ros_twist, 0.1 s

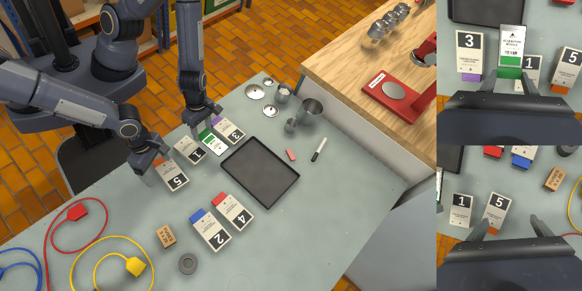R 500 77 109, 27 17 -95, 53 -85 0, 92. L 434 287 75, 26 6 -96, 23 -97 0, 53. Camera 904 -78 944, -38 37 -85, 56 82 10

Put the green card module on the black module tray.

right_twist: {linear: {x: 0.000, y: 0.000, z: 0.000}, angular: {x: 0.00, y: 0.00, z: 0.00}}
right_gripper: {position: 0.092}
left_twist: {linear: {x: 0.209, y: 0.136, z: 0.003}, angular: {x: -0.01, y: 0.02, z: -0.01}}
left_gripper: {position: 0.043}
